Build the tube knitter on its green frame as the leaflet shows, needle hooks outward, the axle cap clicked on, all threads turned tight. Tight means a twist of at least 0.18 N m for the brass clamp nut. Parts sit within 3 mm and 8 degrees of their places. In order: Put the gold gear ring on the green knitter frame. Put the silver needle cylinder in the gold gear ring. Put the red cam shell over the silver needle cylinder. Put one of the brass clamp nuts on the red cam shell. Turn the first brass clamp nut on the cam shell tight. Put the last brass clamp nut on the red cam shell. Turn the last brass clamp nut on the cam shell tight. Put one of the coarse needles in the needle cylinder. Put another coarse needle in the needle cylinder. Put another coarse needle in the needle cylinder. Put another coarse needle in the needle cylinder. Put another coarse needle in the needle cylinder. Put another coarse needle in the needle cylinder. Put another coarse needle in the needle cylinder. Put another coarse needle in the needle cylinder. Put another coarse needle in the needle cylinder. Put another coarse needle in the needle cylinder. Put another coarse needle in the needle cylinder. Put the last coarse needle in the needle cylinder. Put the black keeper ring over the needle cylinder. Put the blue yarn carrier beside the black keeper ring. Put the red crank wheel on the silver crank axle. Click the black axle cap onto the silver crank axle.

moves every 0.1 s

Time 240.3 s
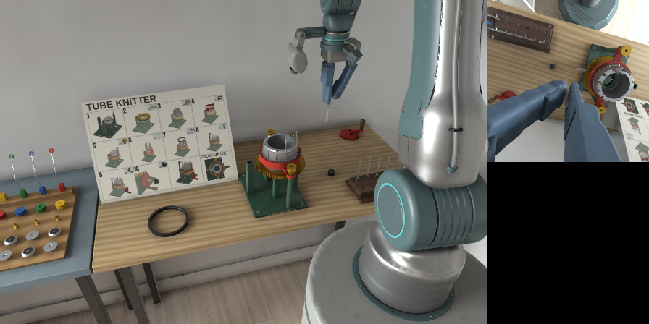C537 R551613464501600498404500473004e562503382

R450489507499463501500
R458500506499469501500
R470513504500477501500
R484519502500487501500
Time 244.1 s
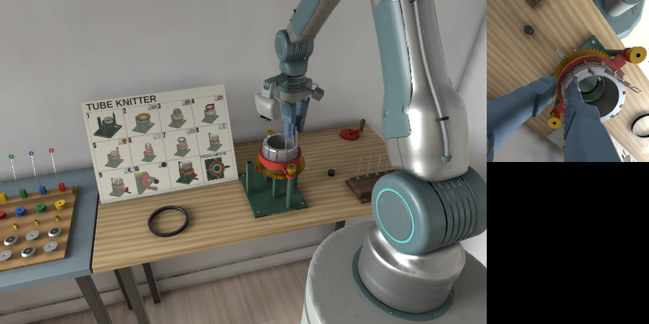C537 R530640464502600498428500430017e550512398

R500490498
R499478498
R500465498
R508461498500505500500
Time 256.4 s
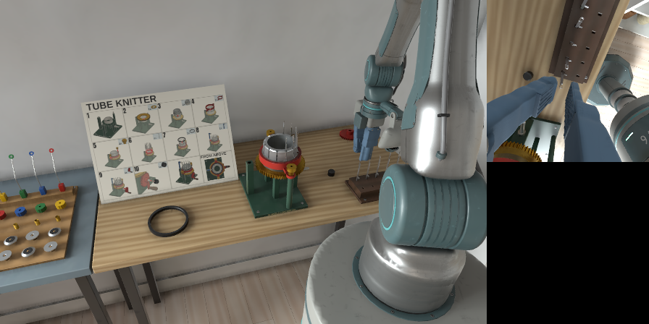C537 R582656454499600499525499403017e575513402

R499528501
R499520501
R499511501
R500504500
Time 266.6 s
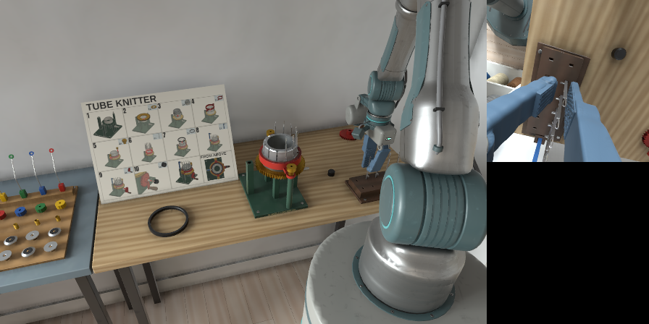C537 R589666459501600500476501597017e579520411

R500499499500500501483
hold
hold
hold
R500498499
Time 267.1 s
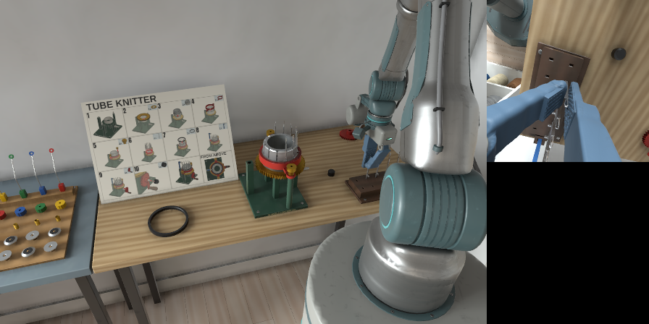C537 R589666459500600499476501597004e579520411

R500492499
R500484499
R499470499
R499457499
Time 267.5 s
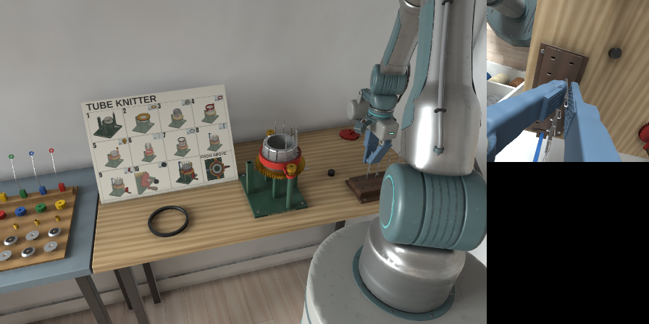C537 R589660459500600500476500597004e578517406

R497445500500497500500
R494441500500493500500
R487443502500484500500
R480450502499474500500
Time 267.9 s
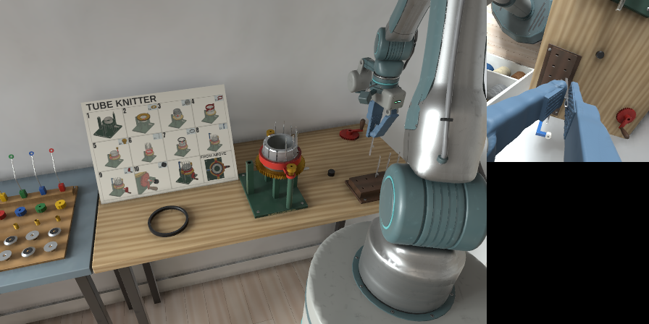C537 R586636459500600501465500594004e574507391

R473463503499463501500
R468475504499456501500
R465484505499453501500
R464488504499451501500
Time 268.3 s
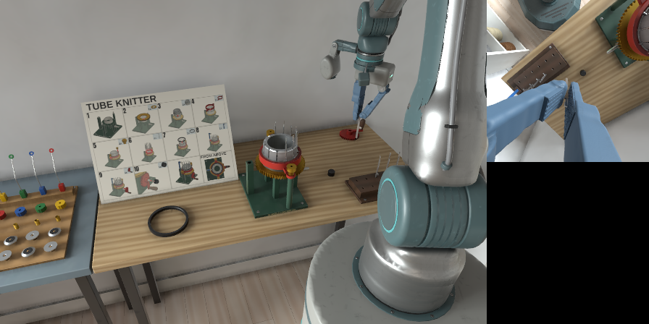C537 R574624461501600499418501557004e569504385

R465490503499451502500
R465490503499451502500
R465490504499451501500
R465490504499451501500
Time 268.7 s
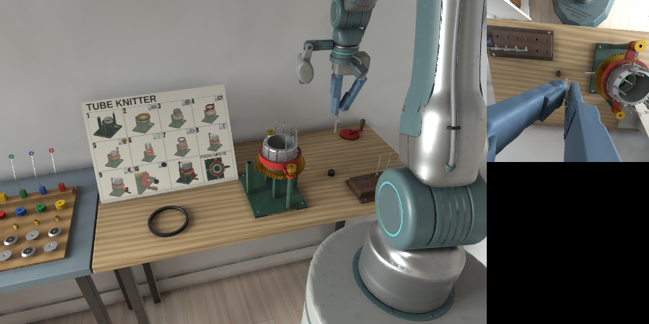C537 R559621462501600498401501488004e564504384

R465489504499451501500
R465489504499451501500
R465490504500451501500
R465490504500451501500
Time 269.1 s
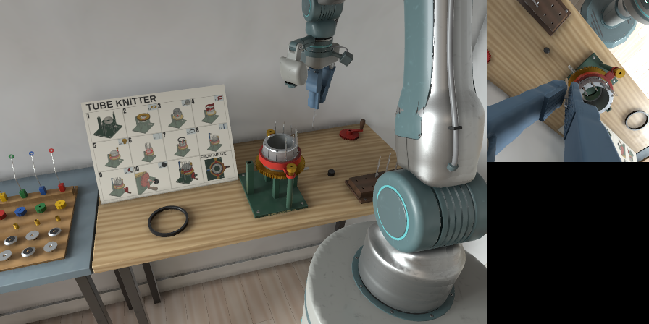C537 R543617464502600498433500425004e559504384

R465489504499451501500
R465490504499451501500
R466490504500451501500
R466489504500451501500
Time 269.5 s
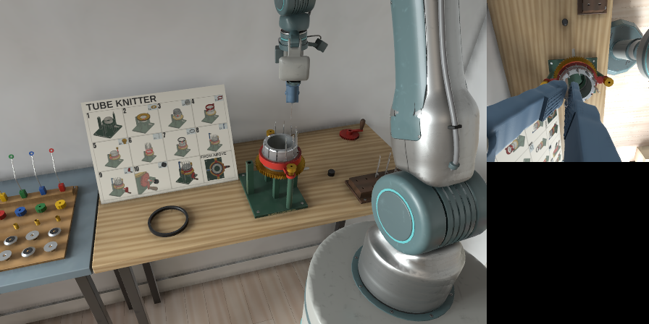C537 R528613466503600499500499400004e553505385

R466489503500452501500
R468493503500455500500
R475504503500463501500
R482515502500473501500
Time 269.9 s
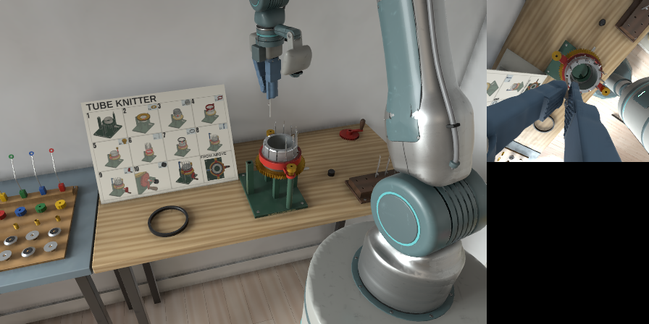C537 R515611467503600501560499420004e548507387

R491519500500486501500
R498516499501495500500
R501508499
hold
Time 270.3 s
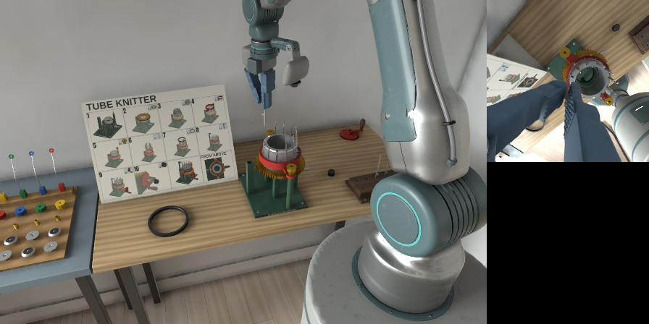C537 R512618467503600502570499428004e546509390

hold
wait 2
R502499498
R503498498
hold
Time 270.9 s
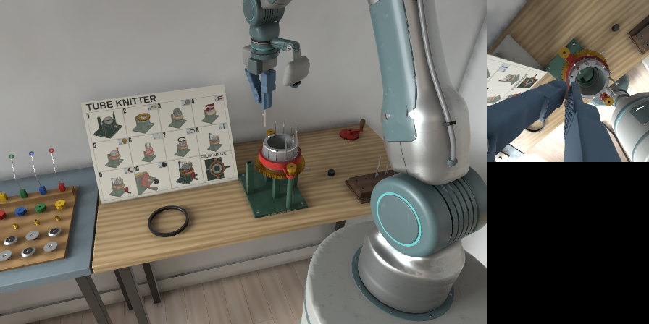C537 R513618467503600502570499428004e546509390

hold
R501499499
hold
R503501497
R505504494
R506508492
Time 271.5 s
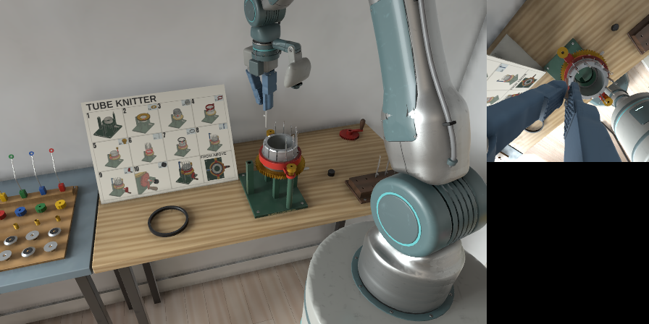C537 R513618466503600502570499428004e547508389

R505513493
R504515496
R502514498
R501515498
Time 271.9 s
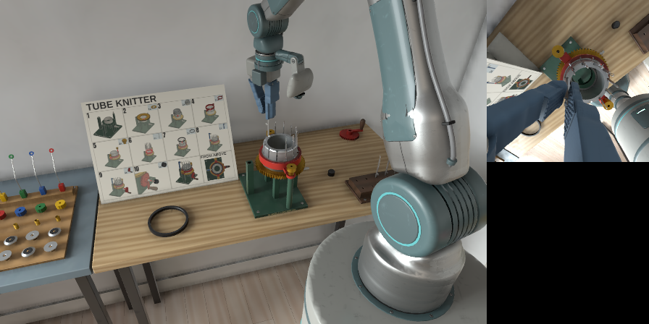C537 R515625465503600502570499428004e546509391

R501518498
R502521499
R502523499
R501521499
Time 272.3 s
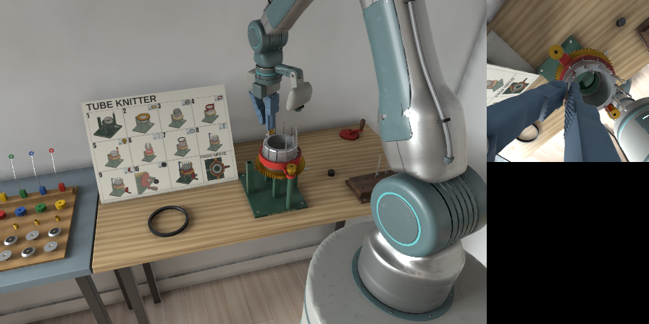C537 R515634465503600502570499428004e544512395

R501517499
R501511499
hold
hold
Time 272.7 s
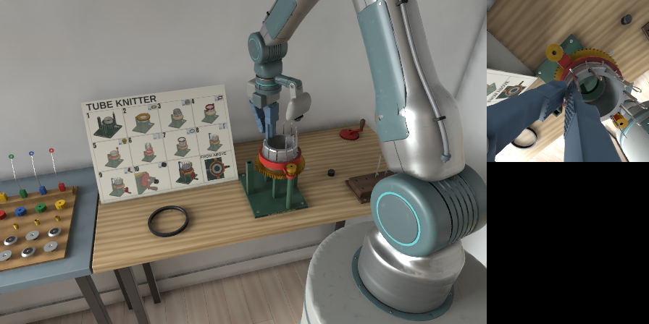C537 R515640465503600502570499428004e543514397

hold
R501499499500501500511
hold
R501499499500500500500
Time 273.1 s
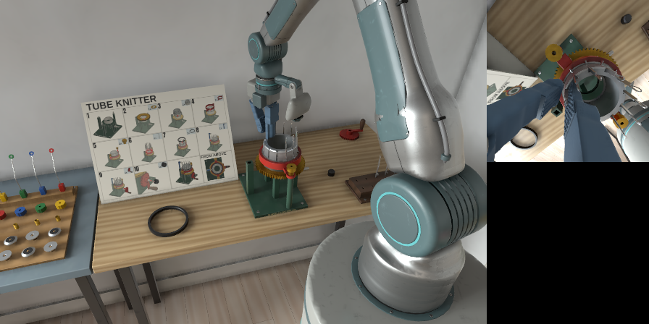C537 R515640465503600502569499428016e543514397

hold
hold
hold
R501495498
R502490498
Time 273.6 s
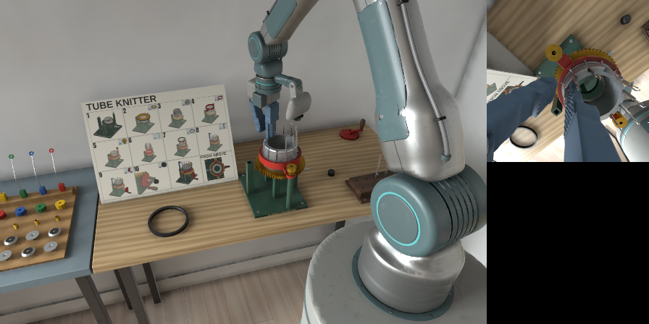C537 R515639465503600502569499428017e543513397

R502479498
R502466498
R510462498500502500500
R525469497500504500500
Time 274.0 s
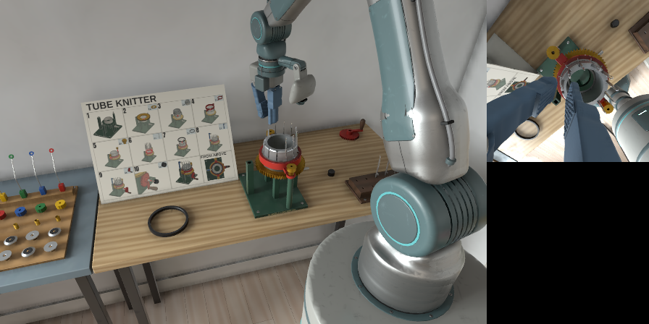C537 R518626464503600502568499427017e547509391

R542484495500507501500
R555500493499510501500
R562511492499512500500
R563515492499512500500
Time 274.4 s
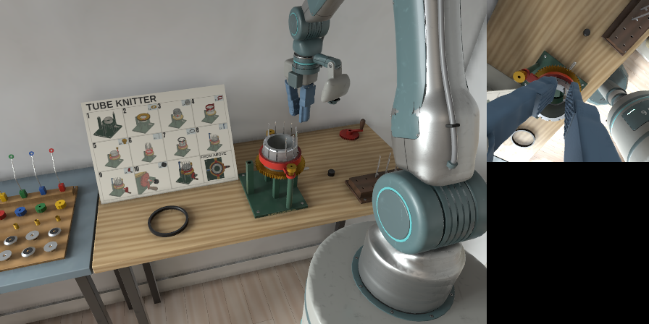C537 R541627462502600501557499417017e556506388

R564515492500511500500
R564515492500511500500
R564515492500512499500
R564515492499512499500
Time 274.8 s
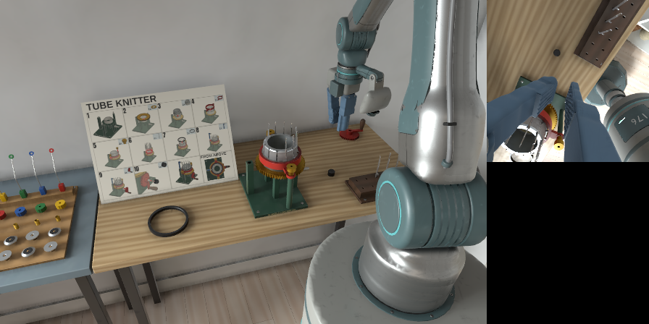C537 R568634460501600500542500409017e566506389

R564515492500512500500
R564515493500511500500
R556521493500510499500
R543530495500508499500
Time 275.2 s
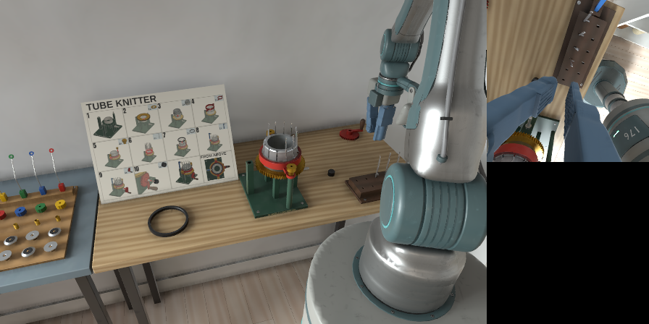C537 R593642458500600499527499404017e577509393

R526538496500505499500
R511540498
R502538499
R499533500
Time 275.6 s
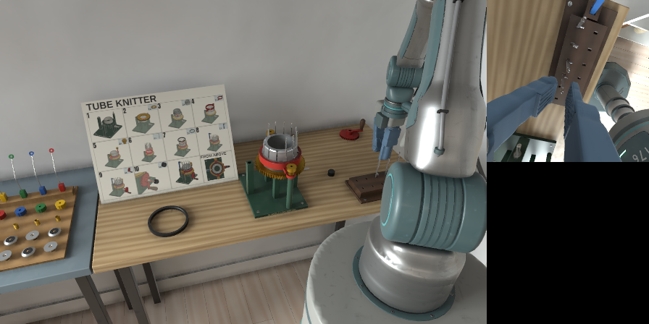C537 R598659458500600499524499403017e583516404

R498526501
R498518501
R499511501
hold
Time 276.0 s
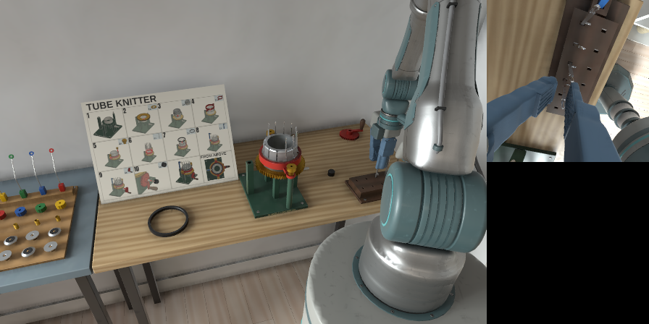C537 R598666459500600499524499403017e584521410

hold
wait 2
R499499499
R498499499
hold
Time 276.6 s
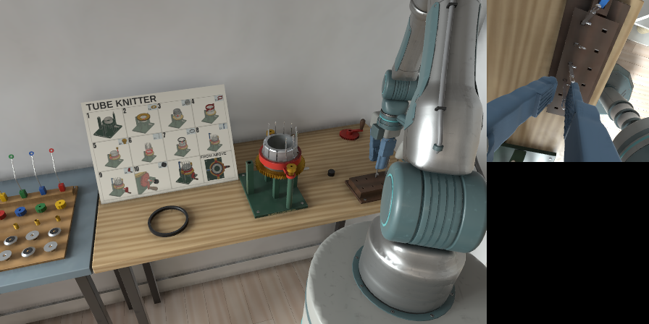C537 R597666459500600499524499403017e584521411

hold
hold
R499499500
R498499501500500500483
hold
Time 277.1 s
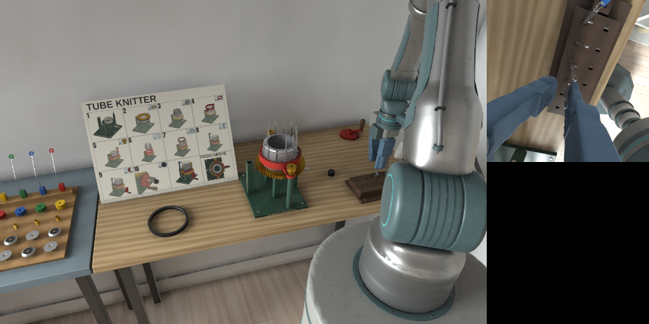C537 R597666459500600499525499403017e583521411

hold
hold
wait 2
R500498499
R500493499
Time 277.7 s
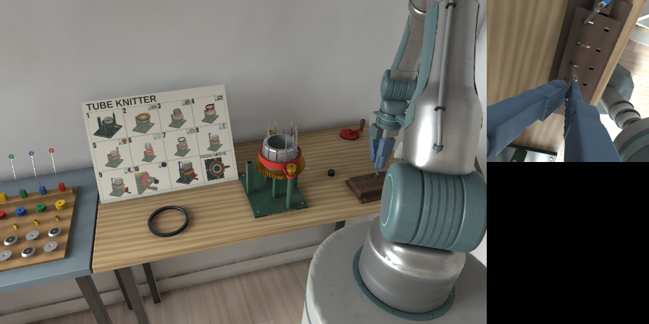C537 R597666460500600499525499403004e583521411

R500485499
R499471499
R499458499
R497447500500502500500
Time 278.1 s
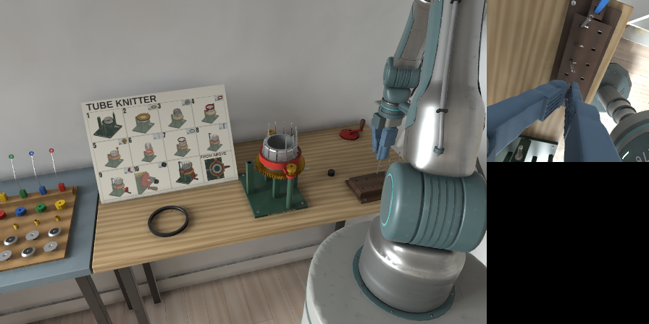C537 R597655459500600499525499403004e582515404

R493442500500505500500
R484443501500511500500
R474448501500517500500
R463459501499524501500
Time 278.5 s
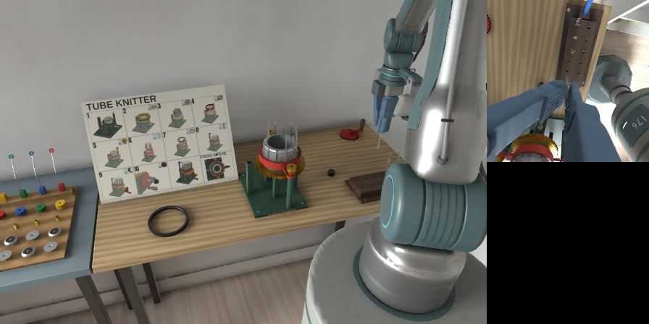C537 R591632460501600500509500400004e576506389

R455470501499530501500
R450480502500534501500
R447485502501535501500
R447487502501536501500
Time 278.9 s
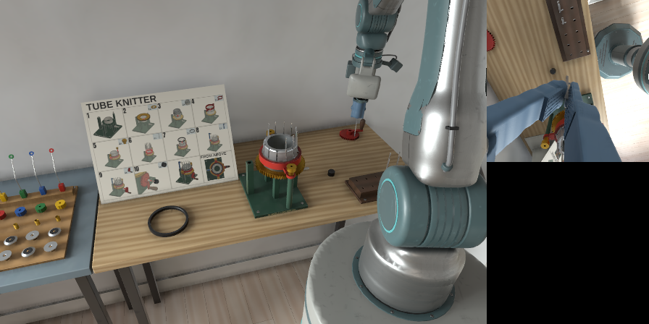C537 R571622460500600500463500407004e568503382

R447488502500536501500
R448488502501536502500
R447488501501536501500
R448487501501536501500
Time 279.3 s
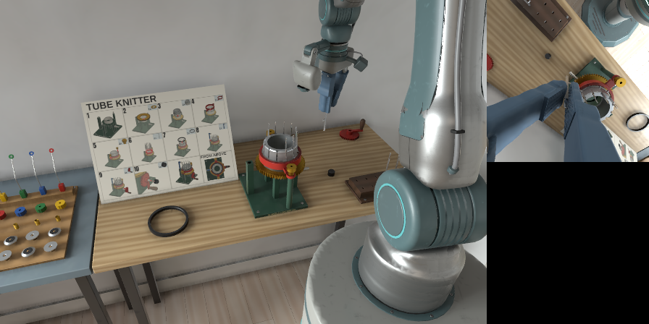C537 R552618460499600501426500433004e562502380

R448487502501536501500
R448488502501536501500
R448488502501535501500
R450488502502534501500
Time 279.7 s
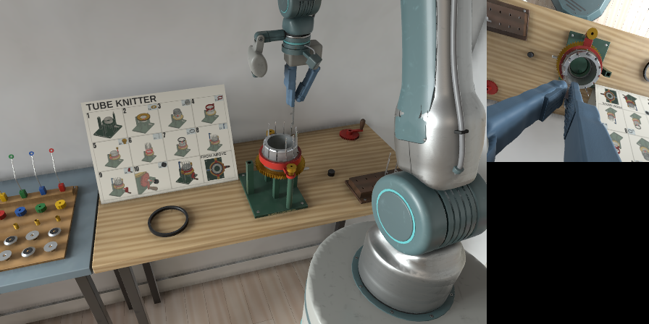C537 R527612460500600503401501486004e555503380

R453491501502532500500
R463503500501526500500
R473515500501519501500
R487519500500511501500
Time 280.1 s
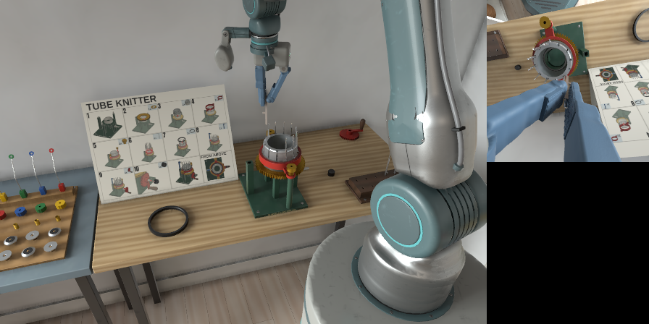C537 R511613460502600504403501524004e548505383

R497515499500504501500
R501508499
hold
hold
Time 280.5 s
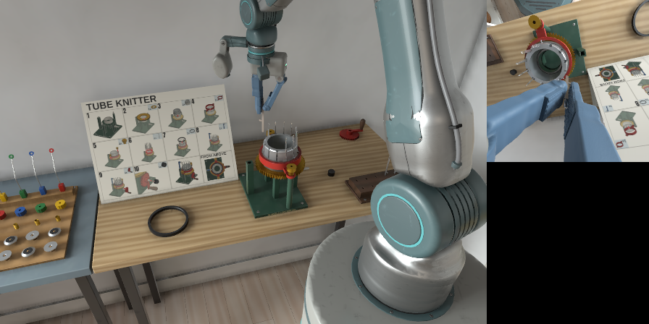C537 R510618461501600504404500528004e547506385

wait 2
R502499499
hold
R502498498
hold
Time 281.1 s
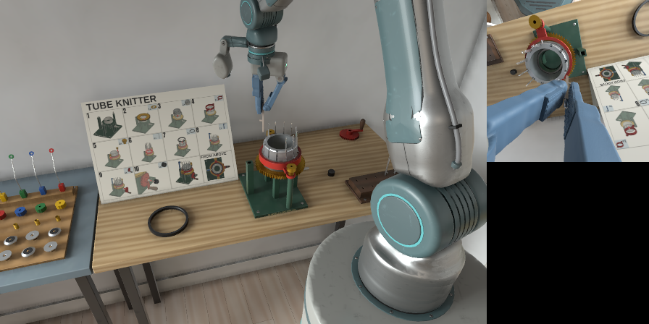C537 R510618461501600504404500528004e547506385

hold
R501499499
R502502499
R503506498
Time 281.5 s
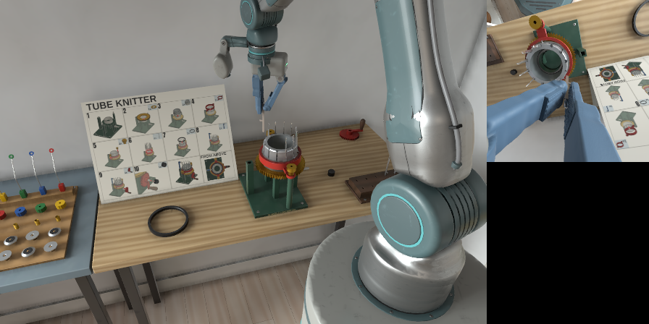C537 R510618460501600504404500528004e547506385

R503511498
R502514498
R502515499
R502514499
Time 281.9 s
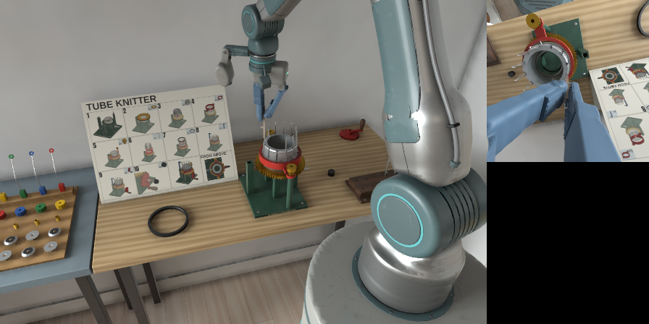C537 R511624460501600504404500528004e546507387

R502515499
R502518498
R501521498
R501522499
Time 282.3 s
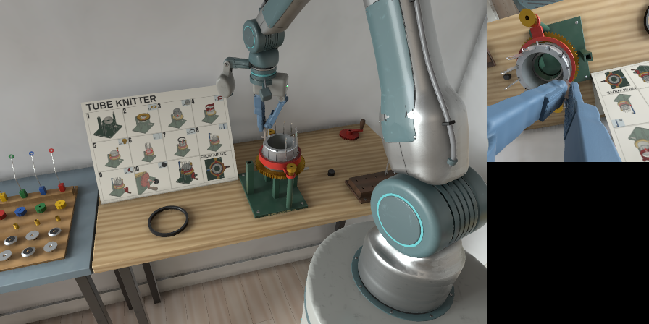C537 R511632460501600504404500528004e544510390

R501520499
R501517499
R501510499
R501504499
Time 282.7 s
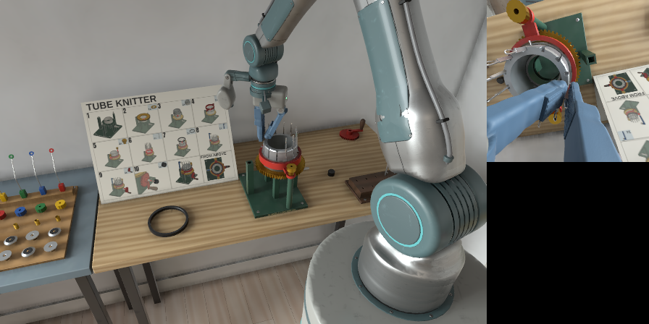C537 R511640460501600504404500528004e542512394

hold
hold
R501498499500500500511
hold
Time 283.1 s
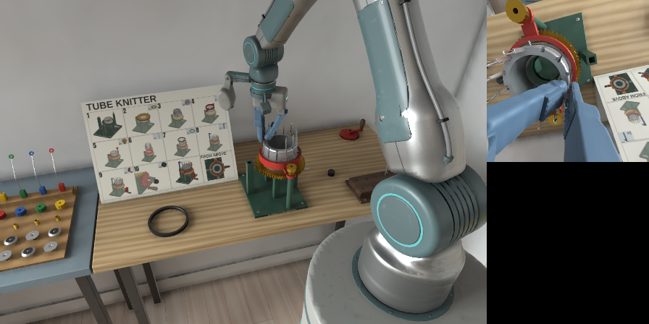C537 R511640460501600504404500528005e542512394

hold
hold
R501498499
R500492499
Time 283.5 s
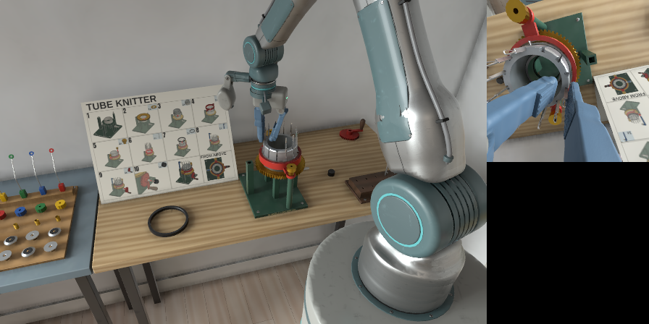C537 R511640460501600504404500528017e542512394

R499484500
R499471500
R503462499500498500500
R516464498500490500500
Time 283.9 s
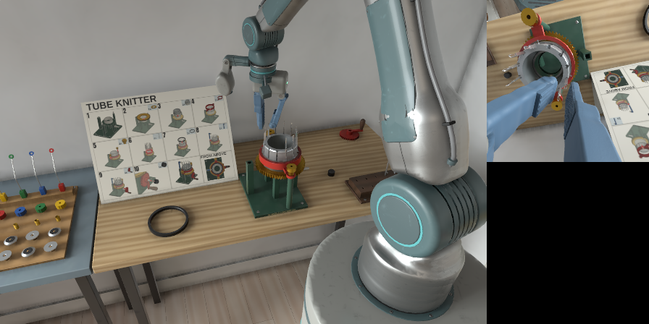C537 R511627460501600504403500525017e545509389

R530475498500481501500
R543491498499473501500
R551504497499468500500
R554510497499466500500
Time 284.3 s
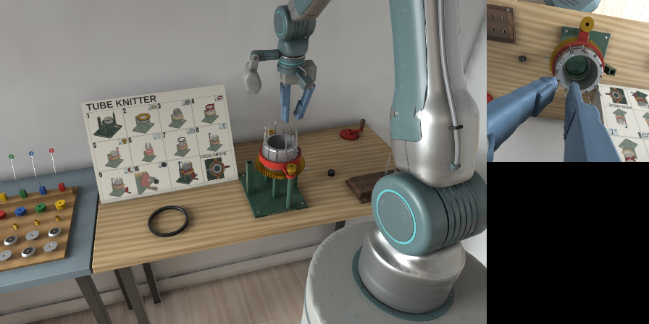C537 R530625460499600503401500484017e553505385

R554511497499466500500
R555510497499466500500
R555510497499465499500
R555510497499465499500
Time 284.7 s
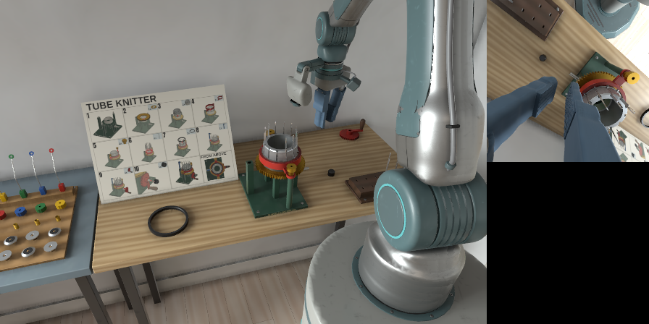C537 R553630460498600501421499438017e561505386

R554511497500465499500
R554511497500465499500
R554510497500465499500
R555510497500466499500
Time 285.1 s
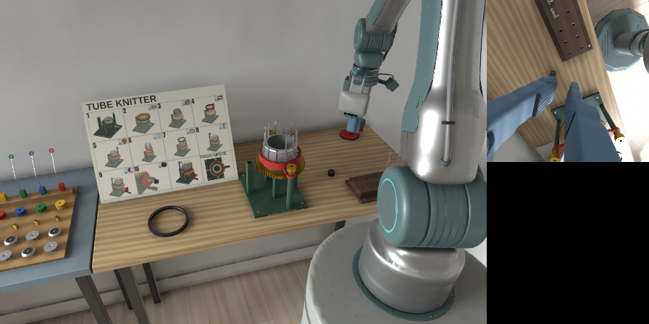C537 R576635460498600500461499408017e570506390

R555511497500466498500
R555511497500465498500
R552512498500466499500
R544521498500472499500
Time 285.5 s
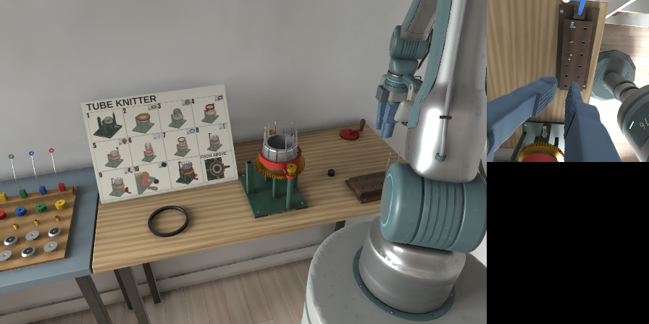C537 R598640460498600499509499400017e579509394

R533531499500479498500
R518538499500488498500
R506540499501495499500
R500537499
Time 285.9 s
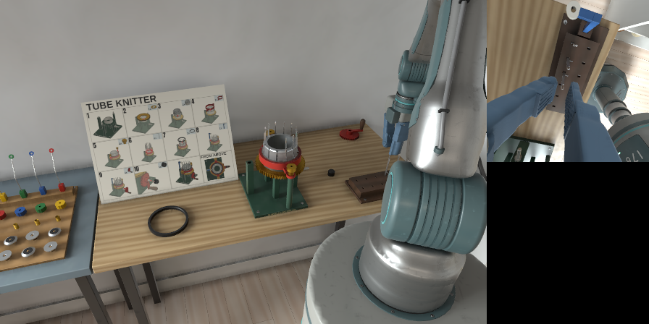C537 R605656460499600499524499403017e586516404

R499531501
R498523502500500499500
R498516502
R499508500
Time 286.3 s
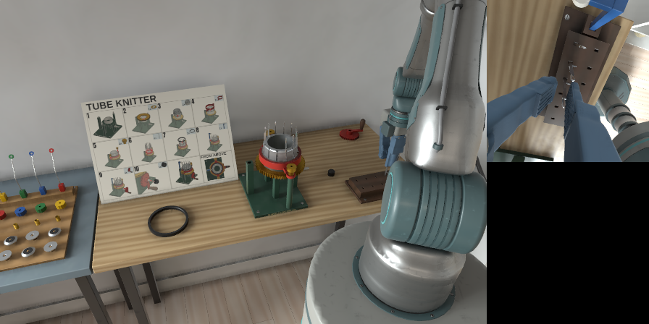C537 R605665461500600499524499403017e588522411

hold
hold
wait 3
R498499500
hold
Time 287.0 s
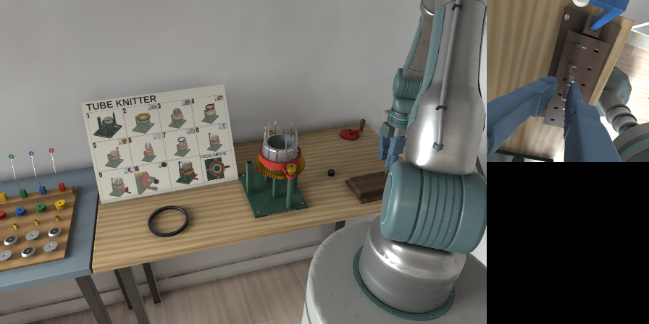C537 R605666461500600499524499403017e588523411

hold
hold
R499498500
R499498500500500500483
hold
